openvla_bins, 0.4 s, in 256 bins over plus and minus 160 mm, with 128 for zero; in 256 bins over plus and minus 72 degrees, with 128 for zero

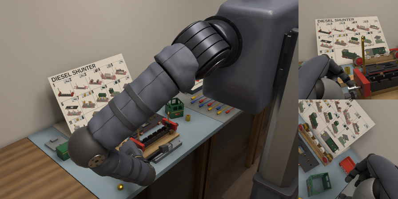R 182 -151 1352, 0 88 48, -93 -18 32, 13, tips 15 27 124, 15 67 126, 7 44 74, -10 40 66, -21 39 59. L -54 198 1133, 11 23 97, 67 70 -24, 2, tips 15 -33 124, 16 -57 126, 7 -44 67, -10 -42 59, -21 -40 54. Base. Camera 774, 0 -88 -48

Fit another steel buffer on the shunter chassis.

128 128 128 128 128 128 34 128 128 128 128 128 128 128 128 128 128 128 128 128 128 128 130 127 130 128 128 128 1 128 128 128 128 127 128 128 128 128 128 128 129 128 128 129 128 128 128
